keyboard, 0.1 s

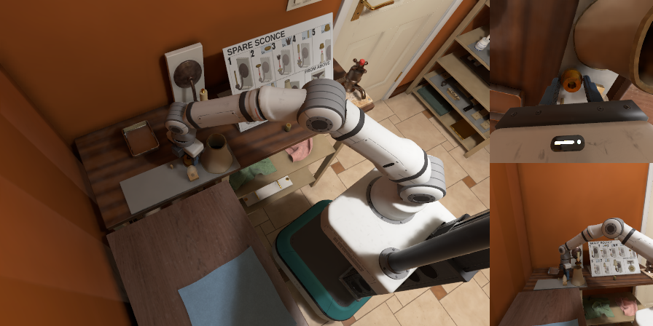R -116 925 481, 2 100 0, 78 -1 -63, 44. Base. Camera 962, 7 89 45, 100 -7 0

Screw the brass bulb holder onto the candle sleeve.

> x5
